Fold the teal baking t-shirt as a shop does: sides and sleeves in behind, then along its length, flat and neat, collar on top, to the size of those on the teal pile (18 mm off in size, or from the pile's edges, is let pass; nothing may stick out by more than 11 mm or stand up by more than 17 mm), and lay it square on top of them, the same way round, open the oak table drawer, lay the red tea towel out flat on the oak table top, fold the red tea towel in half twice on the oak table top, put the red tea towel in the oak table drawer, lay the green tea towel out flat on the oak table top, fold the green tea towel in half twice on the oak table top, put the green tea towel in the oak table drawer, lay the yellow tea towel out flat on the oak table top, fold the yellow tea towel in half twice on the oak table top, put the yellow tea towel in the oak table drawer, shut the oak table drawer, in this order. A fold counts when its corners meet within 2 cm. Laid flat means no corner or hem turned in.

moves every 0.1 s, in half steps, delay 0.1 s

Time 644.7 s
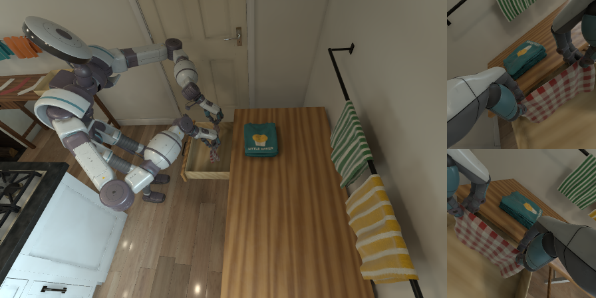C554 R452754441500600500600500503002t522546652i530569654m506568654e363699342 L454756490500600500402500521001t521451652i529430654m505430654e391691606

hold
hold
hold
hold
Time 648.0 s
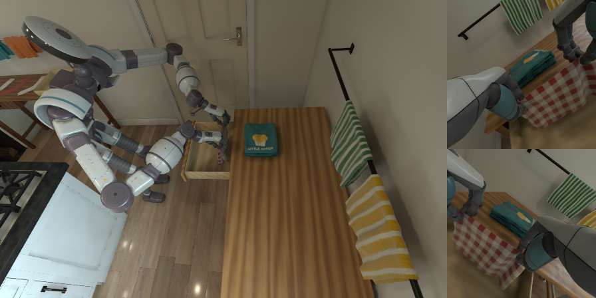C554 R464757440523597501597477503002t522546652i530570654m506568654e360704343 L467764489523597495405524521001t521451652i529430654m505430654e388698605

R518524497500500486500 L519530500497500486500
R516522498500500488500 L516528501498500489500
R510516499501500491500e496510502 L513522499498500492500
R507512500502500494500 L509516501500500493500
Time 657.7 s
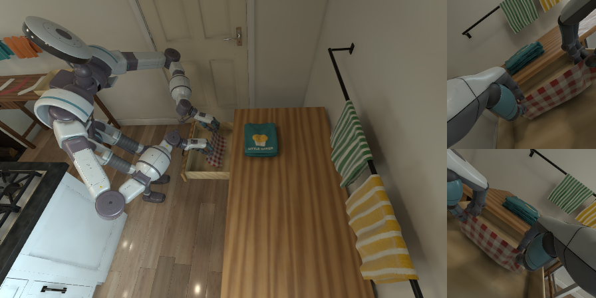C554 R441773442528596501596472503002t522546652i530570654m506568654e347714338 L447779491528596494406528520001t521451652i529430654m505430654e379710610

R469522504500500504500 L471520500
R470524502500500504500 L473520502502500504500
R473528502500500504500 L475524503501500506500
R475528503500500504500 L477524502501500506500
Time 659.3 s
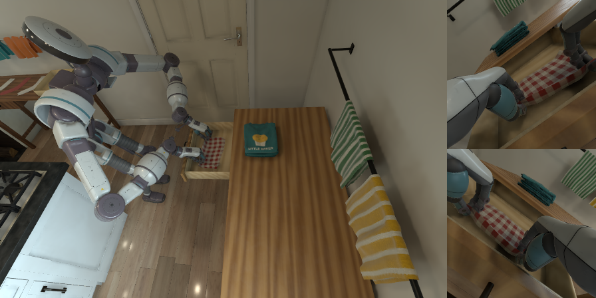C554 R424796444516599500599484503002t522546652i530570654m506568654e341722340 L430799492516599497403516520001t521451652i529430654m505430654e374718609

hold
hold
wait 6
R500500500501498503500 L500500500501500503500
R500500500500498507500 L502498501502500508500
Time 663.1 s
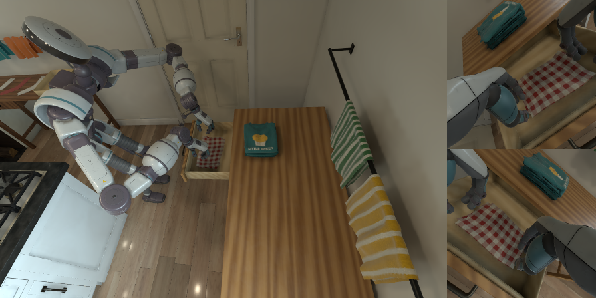C554 R428776441474597499597526503023t521536653i530580655m506580654e357706341 L431779494475597505405474520029t522467653i530417655m506417655e387700606

R547472478502500489500 L550472511498500489500t500498499i500503499m500502499e503476507
R551472476502500489500 L555476511498500489500t499499500i500501500m500501500
R547476475499500490500 L552480512498500492500t500498500i500502500m500501500
R545478479499500490500 L548480510498500492500t500495499i500504499m500502499
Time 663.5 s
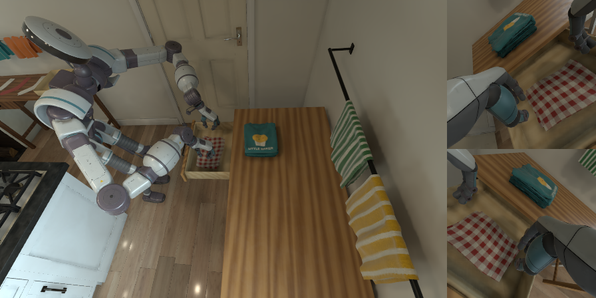C554 R440769435482598499598518503024t521536653i530580655m506580654e358702340 L444773497483598504404482520026t521465653i530420655m506419655e388696607

R535486482500500493500 L540486509498500492500t500501500i499500500m500501500
R525490487500500496500 L526492505t500501500i500498500m500499500
R514494493 L512496503m500499501
hold
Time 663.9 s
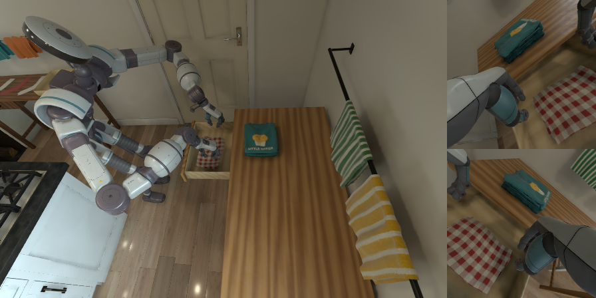C554 R446767433486599499599514503024t521536653i530580655m506580654e358701339 L451771498486599503403486521025t522464653i530420654m506419654e388695608

hold
hold
L503502499499506497500
L508506495499514497500
L512512493499522497500
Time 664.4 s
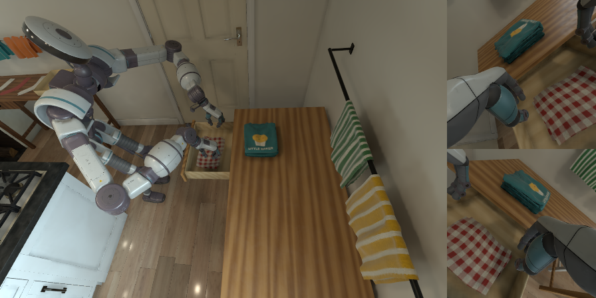C554 R446767432486599499599514503024t521536653i530580655m506580654e358701339 L451771498487599503403487522025t522465653i530419654m506419655e388695608

L514516493498528496500e502494501
L517522492498530496500
L517524492498530496500
L514530490498530496500
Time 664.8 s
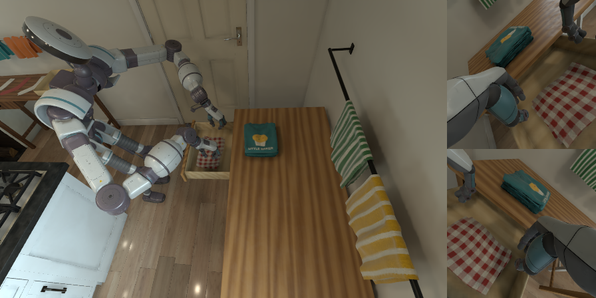C554 R446767433486599499599514503024t521536653i530580655m506580654e358701339 L454775496490599505410489543025t522465653i530419654m506419655e388695607

L514534490496530495500
L514536490496528495500
L513536491498528496500
L511542490497530498500e509504487
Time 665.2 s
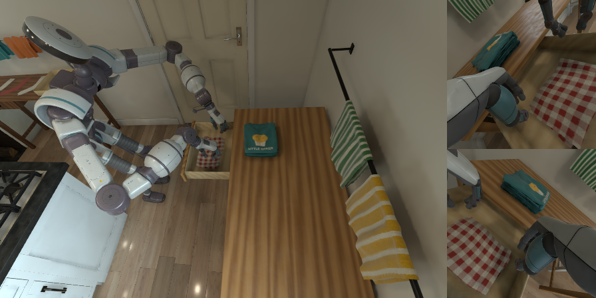C554 R446767433486599499599514503024t521536653i530580655m506580654e358701339 L457783494495600505422493562025t522465653i530419654m506419655e389697606

L512550489497530498500e510504485
L512550489495526497500e509510482
L508546491497522498500
L506536494497518498500
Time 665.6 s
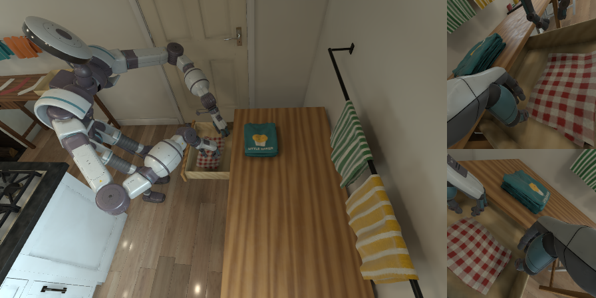C554 R446767432486599499599514503024t521536653i530580655m506580654e358701339 L460792492497600504435495576025t522465653i530419654m506419655e391698603

L503526495498512499500
L502514497498506499500
hold
hold
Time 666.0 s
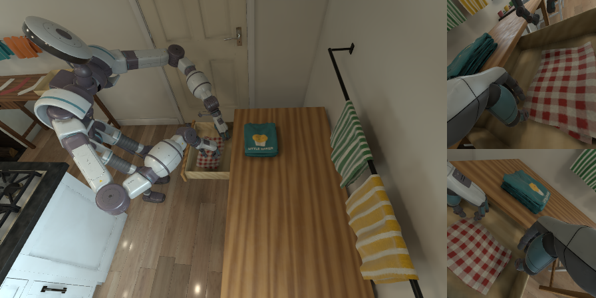C554 R446767432486599499599514503024t521536653i530580655m506580654e358701339 L461798491498600503443497582025t522465653i530419654m506419655e391700600

hold
L499502502
L500504500
L500506500
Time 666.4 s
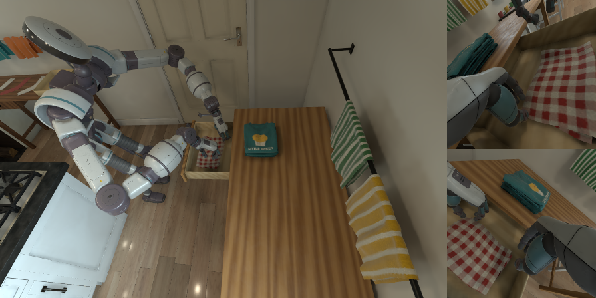C554 R446767433486599499599514503024t521536653i530580655m506580654e358701339 L461798491498600502443497582025t522465653i530419654m506419655e391700600

L500506500
L500508500
L500506500498500499500
L502506501
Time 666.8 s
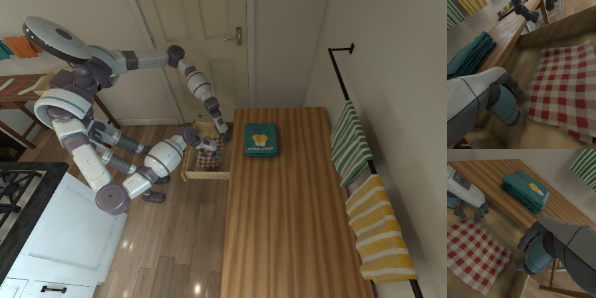C554 R446767432486599499599514503024t521536653i530580655m506580654e358701339 L460800491498600502443497582025t522465653i530419654m506419655e391700600

L502506501
L500508500
L502508501498500499500
L502506501
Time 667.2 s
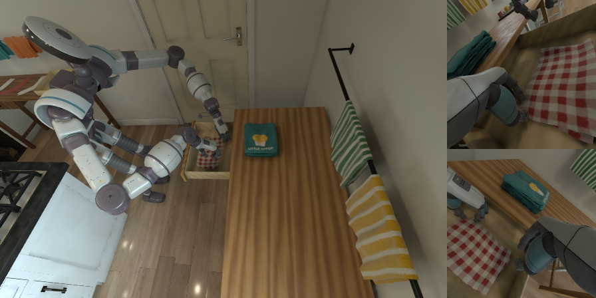C554 R446767432486599499599514503024t521536653i530580655m506580654e358701339 L461801491499600502443498582025t522465653i530419654m506419655e391701600

L502506501
L500506500
hold
L500500500
Li500499501
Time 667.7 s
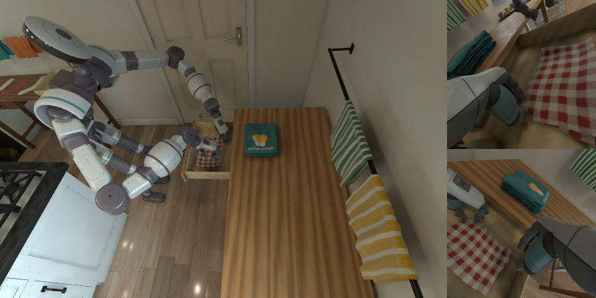C554 R446767432486599499599514503024t521536653i530580655m506580654e358701339 L461802491499600501443499582025t522465653i530420654m506419655e391702600

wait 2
Li499498500
hold
L499502502
L499504502499500497500
L501506503498500496500
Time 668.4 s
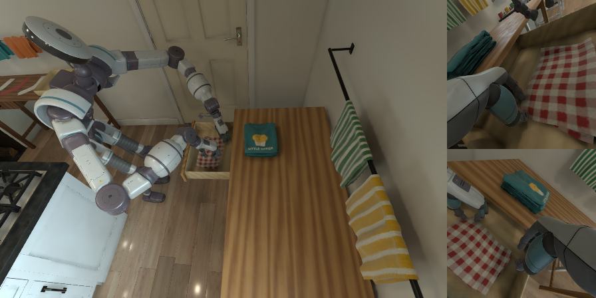C554 R446767432486599499599514503024t521536653i530580655m506580654e358701339 L461802491500600500443500582025t522465653i529419654m506419655e390702600

hold
Lt500501500i501499500m500501499
L503504499t500494499i500504499m500503499
L504504498t501487497i500509498m500505498
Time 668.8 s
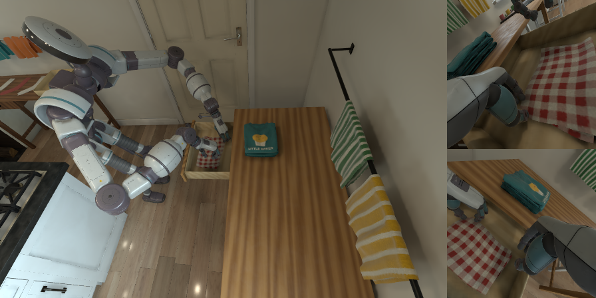C554 R446767432486599499599514503024t521536653i530580655m506580654e358701339 L461802491501600499443501582025t522465653i530419654m506420654e390703601

L502504497t501483495i500512497m500506498
L502502497500500500500t501486496m500505498
L502502497i500506498m500504499
L502500497
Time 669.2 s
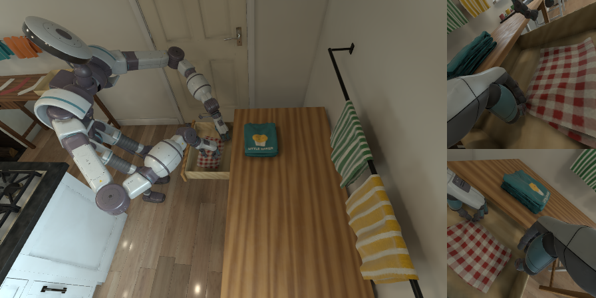C554 R446767432486599499599514503024t521536653i530580655m506580654e358701339 L461802490501600499443501582001t523449649i530429652m506426652e390703600

Lt501496499i500504499m500502500
Lm500502500
Lt500495499i500505499m500502500
L501500498t500494499i500506499m500502500
Lm500502500
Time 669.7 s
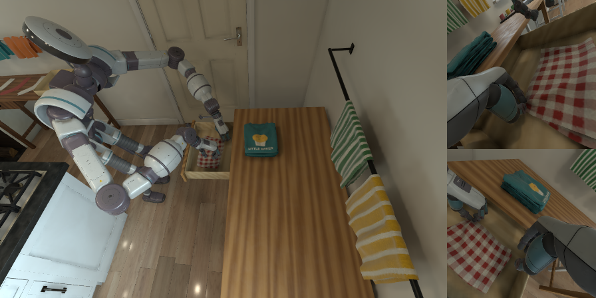C554 R446767433486599499599514503024t521536653i530580655m506580654e358701339 L462802490501600499443501582000t523448649i530429653m506430652e390703600

Lt500495499
L500502500t500498500i500504499m500501501
Lt500501501i500502500m500499501
Lt499503501i500501500m500499501
Lt499504501m500499501
Lt499504501i500499500
hold
Lt500504501i500498501m500499500
L499500502t500505501i500497501m500498500
L499498502t500508502i500495501m500495501
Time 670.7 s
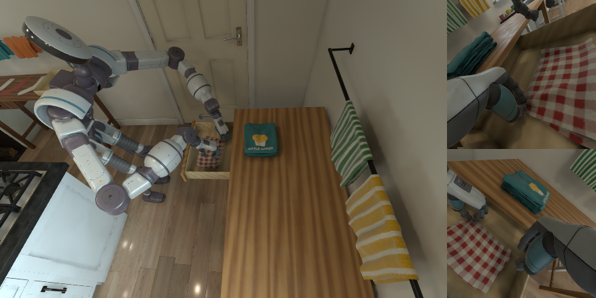C554 R446767432486599499599514503024t521536653i530580655m506580654e358701339 L462802490501600499443501582002t522452651i530429653m506429654e390703600

L498496503t500508502i500494501m500494501
L498492503t500507502
L500490504t500506500i500496500m500496500
L498484503t500502500i500498500m500498500
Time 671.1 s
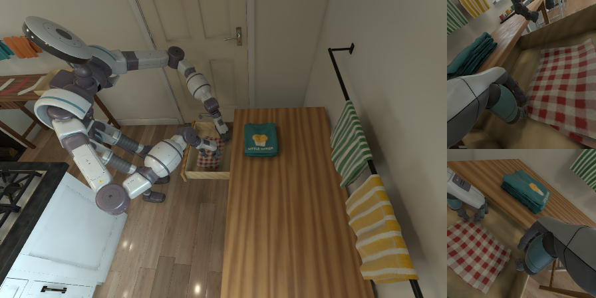C554 R446767433486599499599514503024t521536653i530580655m506580654e358701339 L461801490501600499443501582016t522460653i530424655m506424655e390703601

L495478504t500503500i500496500m500496500
L496480502
L499490502t500502500
hold
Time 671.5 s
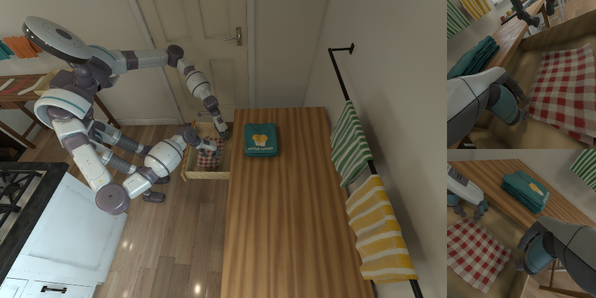C554 R446767433486599499599514503024t521536653i530580655m506580654e358701339 L461797491501600499443501582024t522464653i530420655m506420655e389701602

hold
hold
L498486503502494501500t500501500
L494472506503486502500i500499500m500499500
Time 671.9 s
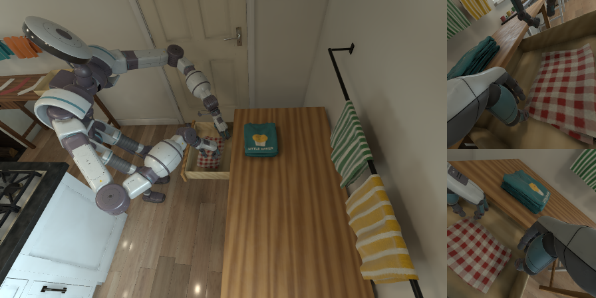C554 R446767432486599499599514503024t521536653i530580655m506580654e358701339 L461796492501600500441500581026t521465653i530419655m506419655e389700603

L490456508506476506500t500502500
L489450510507470507500m500499500e497482512
L487448509506468506500i500499500m500499500e498482511
L487452509506468506500m500499500e499486509
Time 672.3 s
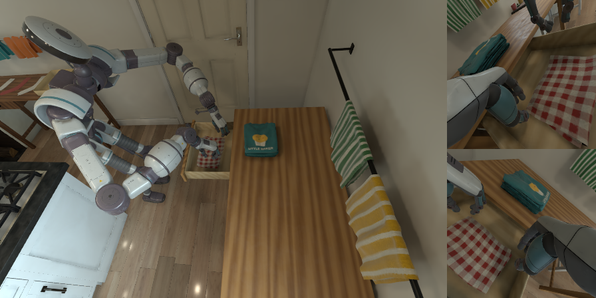C554 R446767433486599499599514503024t521536653i530580655m506580654e358701339 L459787493497600503428495570029t521467653i530418655m506418655e388698605

L485458509506468506500
L485460509504466505500
L486464507504466505500
L486468507504468505500
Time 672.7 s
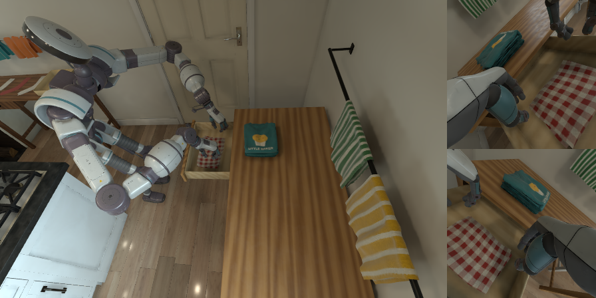C554 R446767433486599499599514503024t521536653i530580655m506580654e358701339 L455777496492600504413491549030t521467653i530417655m506417655e388696607

L487472506502472504500
L488480504502476504500
L489488502502480504500e506494494
L493490500502486504500
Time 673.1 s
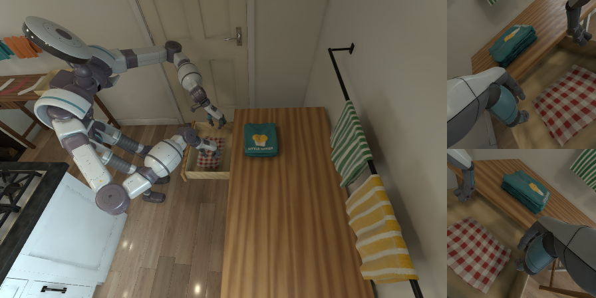C554 R446767432486599499599514503024t521536653i530580655m506580654e358701339 L452772497487599503405487529030t521467653i530417655m506417655e388696607

L497494501
hold
hold
R502480504502498494500t500499500i500501500m500501500 L501478506500500493500t500501500i500499500m500499500
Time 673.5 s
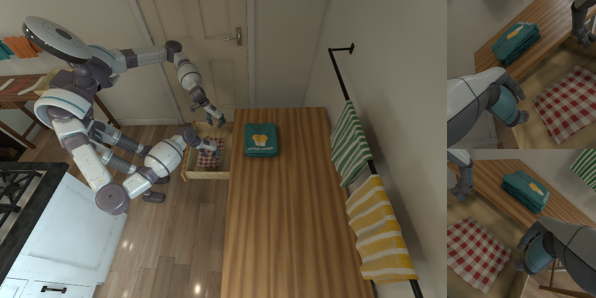C554 R446767432486599499599514503024t521536653i530580655m506580654e358701339 L452771497486599504404486526030t521467653i530417655m506417655e388695607

R503458507501496487500t500498500i500502500m500502500 L502454511497502486500
R505434508502496478500t501497500i500503500m500503500 L504426519492504478500t500502500i500498500m500498500
R507422512501494472500t501499500i500501500m500501500 L506412523491504473500e470470547
R511418512503492469500t500497500i500503500m500503500e486478481 L509408523491502470500t500503500i500497500m500498500e468468546
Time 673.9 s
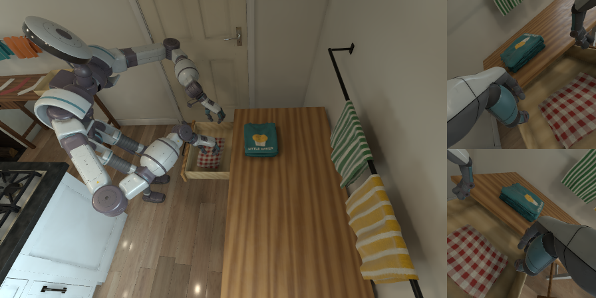C554 R448757434498600500600502506028t521533653i530583655m506583654e356699337 L453760500499600501404499528032t521468653i530416655m506416655e385693612

R513424509503492469500t500499500i500501500m500502500 L512414522491504470500t500501500i500499500e466476542
R516432505503492469500t500496500i500504500m500504500 L516424520492504471500t500503500i500497500m500497500e465484539
R517440504502492471500t500499500i500501500m500501500 L517434518492504471500t500501500i500499500m500499500e467490533
R521448501503492469500t500495500i500504500m500504500 L518440516492504469500t500503500i500497500m500497500e466496531
